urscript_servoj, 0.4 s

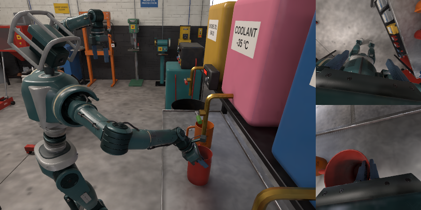R joints 66 96 -89 98 -134 44 -109, 421 -638 134, 49 -45 -75, -67 -74 0, 9. L joints 153 10 -99 82 -29 102 -107, 288 -13 542, 0 0 -100, 0 -100 0, 110. Torso joints 485. Camera -202 -979 744, 63 66 -42, 73 -69 0
servoj([1.1559, 1.6670, -1.5468, 1.7179, -2.3360, 0.7766, -1.9089]) # right
rq_move(233) # right
servoj([2.6641, 0.1717, -1.7335, 1.4258, -0.5083, 1.7718, -1.8640]) # left
rq_move(0) # left
set_torso([0.485])

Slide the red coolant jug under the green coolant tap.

servoj([1.1539, 1.6628, -1.5490, 1.7182, -2.3469, 0.7826, -1.9030]) # right
rq_move(180) # right
